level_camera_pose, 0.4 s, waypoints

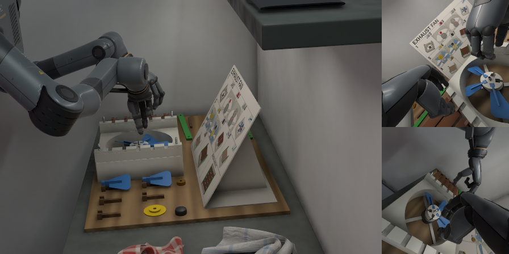R -180 589 1562, 7 100 -1, -4 1 100, 30, tips 17 23 123, 26 70 124, 6 70 125, -13 40 67. L -177 581 1739, 1 100 0, -98 1 20, 43, tips 17 -17 124, 26 -77 125, 6 -77 124, -13 -40 67. Base. Camera 741, -2 36 93, 100 5 0
R455647641507600499496501600030t500500500i500500500m500500500r500500500 L456645685501600500402501520043t500500500i500500500m500500500r500500500 B500500500

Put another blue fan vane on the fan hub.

R443647619498592539476462589030 L456645685501600500402501520044t499500500 B500500499
